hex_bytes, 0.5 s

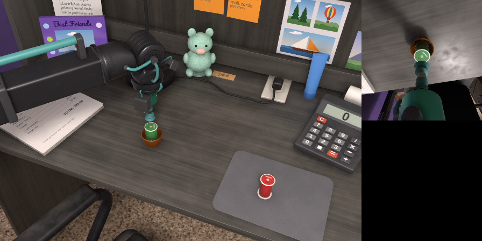R -73 654 694, 0 100 0, 93 0 -38, 40. Camera 738, 0 69 72, 100 0 0

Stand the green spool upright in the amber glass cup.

67D6E93F5800800800000
